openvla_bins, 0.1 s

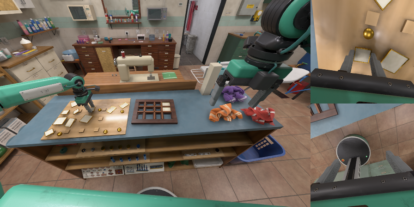R 239 -4 318, 0 73 69, 100 4 -5, 110. L -428 31 692, 0 73 69, 10 68 -72, 38. Base. Camera 531, 0 -72 -69

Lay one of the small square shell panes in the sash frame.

128 128 128 128 128 128 255 128 121 122 128 128 128 79 128 128 128
